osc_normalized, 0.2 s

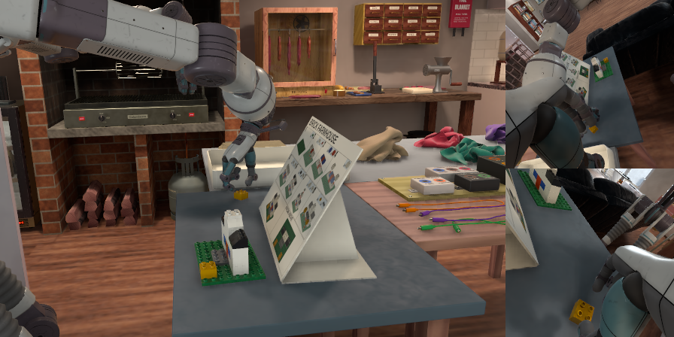R 673 77 816, 0 1 -100, -93 -38 0, 32, tips 24 22 137, 24 95 138, 9 54 93. L 581 296 1107, 0 1 -100, -1 100 1, 46, tips 22 -25 153, 33 -91 155, 9 -91 154. Base. Camera 167 -1130 1224, 40 88 -26, 91 -42 -2

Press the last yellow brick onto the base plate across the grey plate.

[0.004, 0.000, -0.031, 0.000, 0.000, 0.000, 0.47, 0.000, 0.000, 0.000, 0.004, -0.006, -0.006, 0.000, 0.000, 0.000, 0.000, 0.000, 0.000, 0.000, 0.000, 0.000, 0.23, 0.000, 0.000, 0.000, 0.000, 0.000, 0.000, 0.000, 0.000, 0.000, 0.000, 0.000, 0.000]
